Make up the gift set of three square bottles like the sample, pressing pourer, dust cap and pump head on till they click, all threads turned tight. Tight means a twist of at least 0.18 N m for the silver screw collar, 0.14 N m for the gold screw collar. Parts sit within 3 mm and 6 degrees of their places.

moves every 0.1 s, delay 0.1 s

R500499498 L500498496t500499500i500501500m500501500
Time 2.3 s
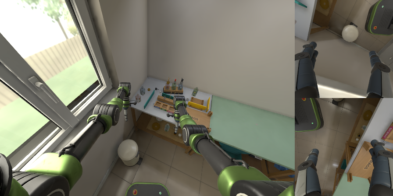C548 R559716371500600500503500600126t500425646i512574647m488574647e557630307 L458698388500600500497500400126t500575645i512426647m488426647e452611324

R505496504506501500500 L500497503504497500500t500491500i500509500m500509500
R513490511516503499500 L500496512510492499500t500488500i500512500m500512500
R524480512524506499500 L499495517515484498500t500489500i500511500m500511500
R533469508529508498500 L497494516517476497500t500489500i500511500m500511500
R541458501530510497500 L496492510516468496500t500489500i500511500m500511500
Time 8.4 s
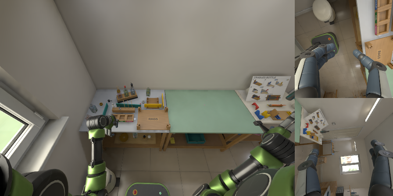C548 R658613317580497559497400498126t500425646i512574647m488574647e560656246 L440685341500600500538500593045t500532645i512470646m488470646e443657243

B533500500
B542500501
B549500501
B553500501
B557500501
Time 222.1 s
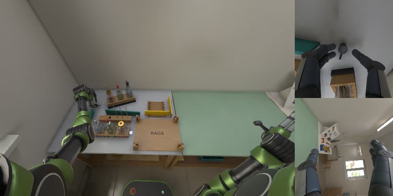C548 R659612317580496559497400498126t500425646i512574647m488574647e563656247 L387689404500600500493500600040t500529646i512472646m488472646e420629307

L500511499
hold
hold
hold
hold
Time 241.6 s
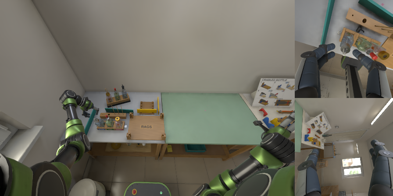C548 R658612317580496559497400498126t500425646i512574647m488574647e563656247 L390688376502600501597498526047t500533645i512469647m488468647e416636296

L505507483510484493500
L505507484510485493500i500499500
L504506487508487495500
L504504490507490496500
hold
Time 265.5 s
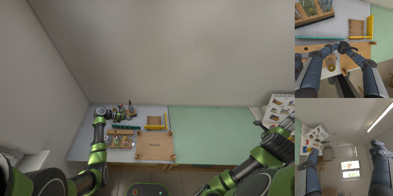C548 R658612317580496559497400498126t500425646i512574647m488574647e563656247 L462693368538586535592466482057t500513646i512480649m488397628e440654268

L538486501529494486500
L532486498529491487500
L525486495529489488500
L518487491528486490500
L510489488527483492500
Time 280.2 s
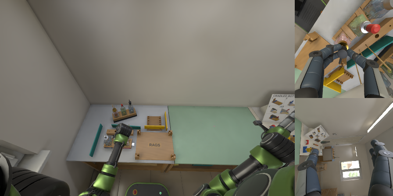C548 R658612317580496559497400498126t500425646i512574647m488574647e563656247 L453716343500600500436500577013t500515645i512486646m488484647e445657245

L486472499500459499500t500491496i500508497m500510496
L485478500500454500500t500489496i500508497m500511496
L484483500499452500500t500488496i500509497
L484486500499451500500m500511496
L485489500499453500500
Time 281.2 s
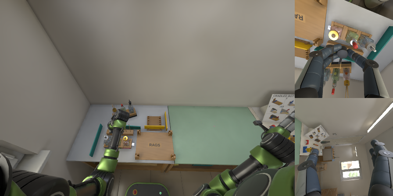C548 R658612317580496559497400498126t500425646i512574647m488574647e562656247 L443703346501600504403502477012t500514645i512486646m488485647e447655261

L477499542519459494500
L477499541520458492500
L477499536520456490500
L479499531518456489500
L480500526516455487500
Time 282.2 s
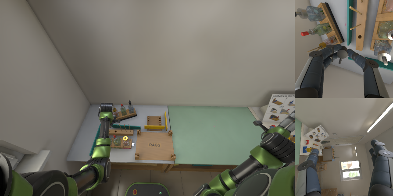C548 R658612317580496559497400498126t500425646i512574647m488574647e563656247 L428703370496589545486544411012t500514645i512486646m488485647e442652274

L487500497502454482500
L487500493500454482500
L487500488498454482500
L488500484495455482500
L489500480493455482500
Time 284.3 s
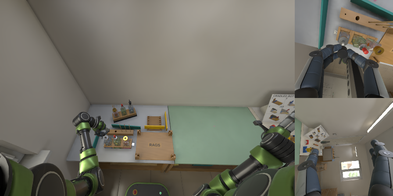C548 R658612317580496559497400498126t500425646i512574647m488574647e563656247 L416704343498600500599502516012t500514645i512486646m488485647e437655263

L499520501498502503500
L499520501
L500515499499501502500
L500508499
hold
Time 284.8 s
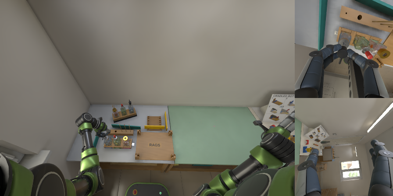C548 R658612317580496559497400498126t500425646i512574647m488574647e563656247 L415711344495600498599505514012t500514645i512486646m488485647e436654264

hold
hold
L500501499
L500501498
L500501498
hold
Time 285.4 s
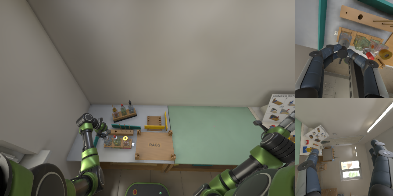C548 R658612317580496559497400498126t500425646i512574647m488574647e563656247 L415712344495600497599506514012t500514645i512486646m488485647e437654264

hold
L500501499
L500503499
L500504499
L500505499
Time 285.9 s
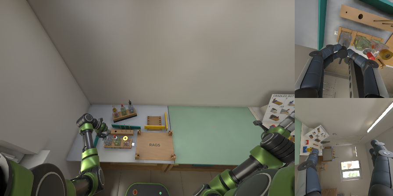C548 R658612317580496559497400498126t500425646i512574647m488574647e563656247 L416712344495600498599506514012t500514645i512486646m488485647e437654264

hold
hold
Lt500490496i500510496m500512496
hold
hold
L500504499t500485493i500513494m500515494
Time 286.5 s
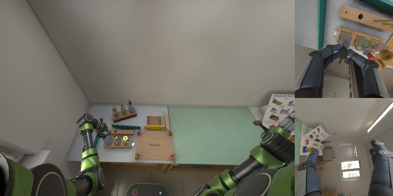C548 R658612318580496559497400498126t500425646i512574647m488574647e563656247 L415713344495600498599506514012t500514645i512486646m488485647e436654264

L500505499t500484493i500514494m500516494
L500506499t500484493
L500507499
hold
hold
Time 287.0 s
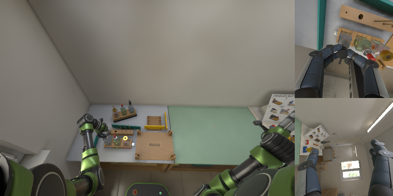C548 R658612318580496559497400498126t500425646i512574647m488574647e562656247 L415714344495600498599506514011t500514644i512487646m488485646e436654265

hold
Lt500488495i500510496m500513495
Lt500496499i500504499m500504499
Lt500501500i500499500m500499500
Lt500502500i500498500m500498500
L499504498t500503500i500497500m500497500
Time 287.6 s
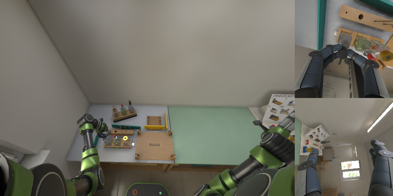C548 R658612318580496559497400498126t500425646i512574647m488574647e562656248 L415714344494600498599506514013t500515645i512486646m488484647e436654265

Lt500504500i500496500m500496500
Lt500509500i500491500m500491500
Lt500508501i500492501m500493500
Lm500496500
hold
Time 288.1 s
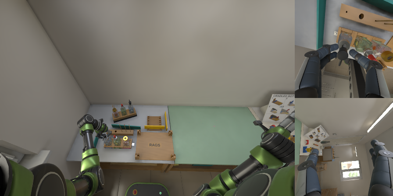C548 R658612317580496559497400498126t500425646i512574647m488574647e563656247 L415715344495600497599506514030t500524645i512477646m488476647e437654264

Lt500502500
Lt500501500i500499500
L500499499
L500497499
L500493499
L500486499
L499479499
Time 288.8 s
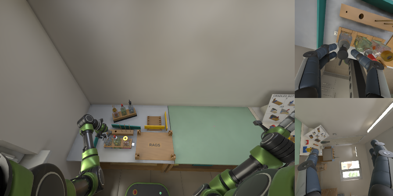C548 R658612317580496559497400498126t500425646i512574647m488574647e563656247 L415714344495600497599506514035t500526646i512475647m488475647e437654264

L494478498501500498500
L487481497501500497500
L480488496502500496500
L477493496502500496500
L482497497
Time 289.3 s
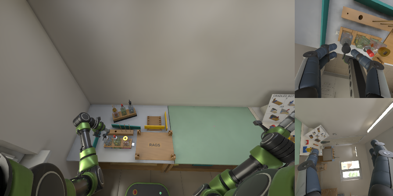C548 R658612317580496559497400498126t500425646i512574647m488574647e563656247 L413707343497600499599503514035t500526646i512475647m488475647e435654264

hold
hold
hold
hold
L501505499
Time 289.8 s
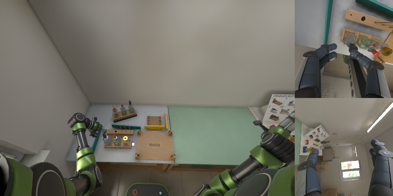C548 R658612317580496559497400498126t500425646i512574647m488574647e563656247 L408707343500600500599500514035t500526646i512475647m488475647e434654265

L501510498
L500514498
L500515499
L499519499500500500500
L498522498t500501501
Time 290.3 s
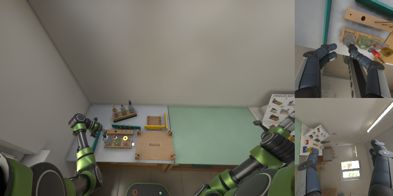C548 R658612318580496559497400498126t500425646i512574647m488574647e562656248 L408709343500600500599500514034t500526645i512475647m488475647e433654266

L497521498
Lt500501502
L496520498t500500503
hold
hold
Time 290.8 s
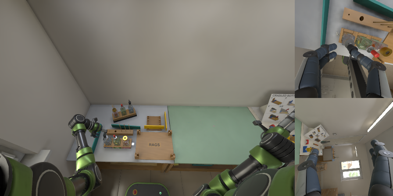C548 R658613318580496559497400497126t500425646i512574647m488574647e561656249 L408710345503600502599497513036t500527644i512475647m488475647e431653268

hold
L498512498t500499504
L498504498
L498497499
L498493499t500498502
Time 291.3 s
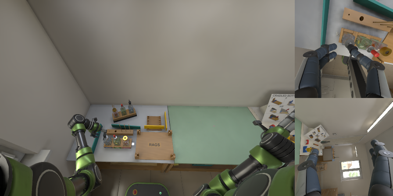C548 R658613318580496559497400497126t500425646i512574647m488574647e561656248 L408709344503600502599496513036t500528646i512475647m488475647e431653268

L499493498
Lt500498500
hold
Lt500500498
L500498499
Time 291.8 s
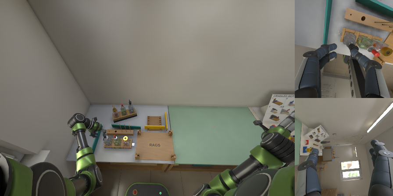C548 R659612317580496559497400498126t500425646i512574647m488574647e563656247 L408707342500600500599500514034t500526648i512475647m488475647e434654265

hold
Lt500501499
hold
L500503499
L501508500
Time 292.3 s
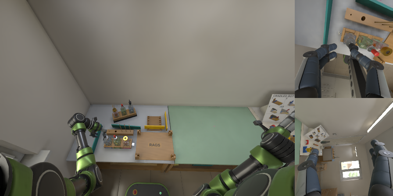C548 R658612317580496559497400498126t500425646i512574647m488574647e563656247 L408707343500600500599500514035t500526646i512475647m488475647e434654265

L501514500
L500517500
L499519500
L498524499
L498526499t500501502
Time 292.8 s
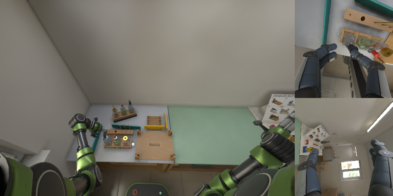C548 R658612318580496559497400497126t500425646i512574647m488574647e562656248 L408709344501600500599499513035t500526644i512475647m488475647e433653267

L497525499
Lt500503504
hold
Lt500504505
Lt500505506
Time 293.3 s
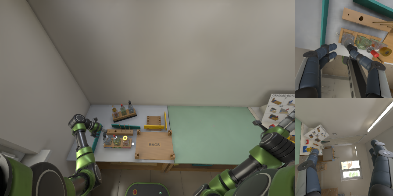C548 R658613318580496559497400497126t500425646i512574647m488574647e561656249 L408710345504600502599496513033t500524642i512475647m488475647e431653269

hold
L497523499t500505506
L497518499
L497513500t500505505
L498507500t500506505
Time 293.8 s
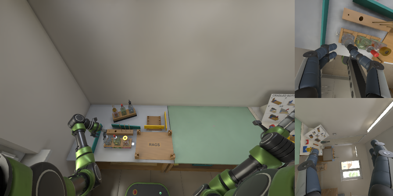C548 R658613318580496559497400497126t500425646i512574647m488574647e561656249 L407709345504600502599496513033t500525645i512475647m488475647e430653269

L499502500t500505504
L500497499t500505502
L500494499t500504501
L500493499
Lt500501499
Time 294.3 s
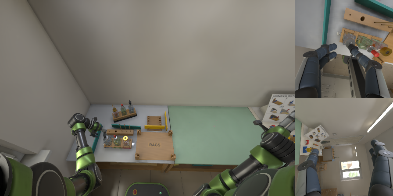C548 R658612318580496559497400498126t500425646i512574647m488574647e563656248 L408708344502600500599498513037t500529649i512475647m488475647e433653266

Lt500497497
Lt500496497
hold
hold
L506501500499500504500t500502500i500497500m500497500
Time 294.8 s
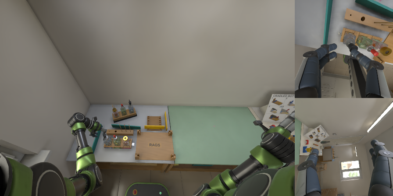C548 R658612317580496559497400498126t500425646i512574647m488574647e563656247 L408706343500600500599500514035t500527646i512475647m488475647e433654266

L513501501499499508500
L521501501498499512500i500498500m500498500
L524501502498499514500
L522503501498499514500
L517506501499499512500
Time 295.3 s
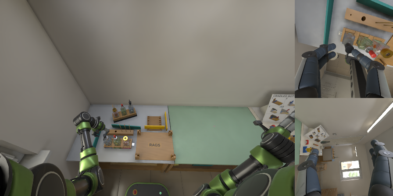C548 R658612317580496559497400498126t500425646i512574647m488574647e563656247 L413707344490599498598510514039t500529646i512472647m488472647e437654264

L509510500
L503514499
L498517498500500501500
L497517498
L497512498
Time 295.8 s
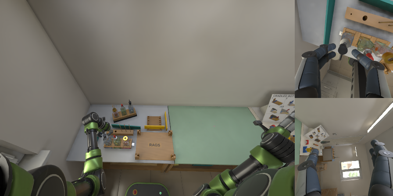C548 R658612317580496559497400498126t500425646i512574647m488574647e563656247 L417711344479598497597521515039t500529646i512472647m488472647e439655262

hold
L499502499500500500500
hold
hold
Lt500495500i500505500m500504500
Lt500494500m500505500
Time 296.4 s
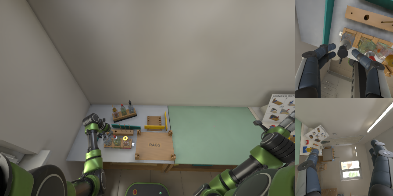C548 R658612317580496559497400498126t500425646i512574647m488574647e563656247 L416714344479598496597521515039t500529646i512472647m488472647e439655262

L500500500t500494500i500505500m500505500
Lt500494500i500505500m500505500
Lt500494500i500505500m500505500
Lt500494500i500505500m500505500
Lt500494500i500505500m500505500
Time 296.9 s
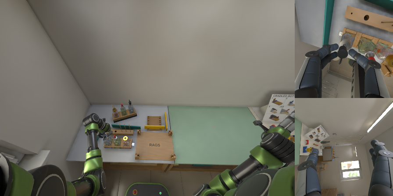C548 R658612317580496559497400498126t500425646i512574647m488574647e563656247 L416714344479598496597521515023t500520646i512479647m488479647e439655262

Lt500494500i500505500m500505500
Lt500498500i500505500m500505500
Lt500497498i500501499m500502499
Lt500488495i500508497m500508497
Lt500478489i500515493m500515493
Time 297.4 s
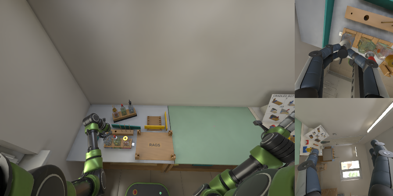C548 R658612317580496559497400498126t500425646i512574647m488574647e563656247 L416714344479598496597521515015t500516646i512484647m488483647e439655262

Lt500473486i500520491m500521491
L499500499500500498500t500475487i500520491
L499500499500500497500t500477487
L498500499501501495500m500521490
L498500499501501493500
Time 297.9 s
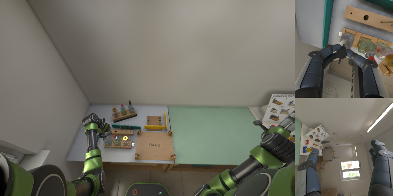C548 R658612317580496559497400498126t500425646i512574647m488574647e563656247 L416714344481598496597519515010t500512644i512485646m488483647e439655262

L498500498501501492500
L497500498501501491500
L497500498501501491500
L498500499501501491500
L498501499501501492500
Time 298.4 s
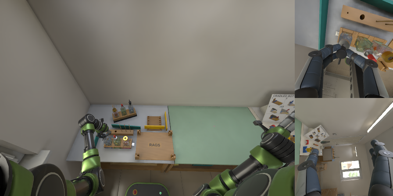C548 R658612317580496559497400498126t500425646i512574647m488574647e563656247 L415714344492600498599509514010t500512644i512485646m488484646e437655263

L498501499501501493500
L498501499501501494500
hold
L499501499500500497500
hold
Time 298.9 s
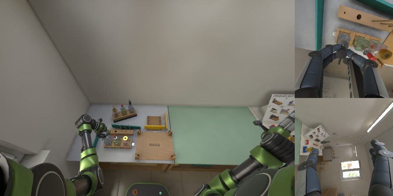C548 R658612317580496559497400498126t500425646i512574647m488574647e563656247 L415714344500600499599500513010t500512644i512485646m488484646e436654265

Lt500478489i500521491m500521491
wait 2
L500501499500500502500t500470481i500528486m500528486
L500502499500500504500t500468480i500529485m500530485
L501502499500500506500t500467479i500529484
L501502499499500507500i500530484m500531484
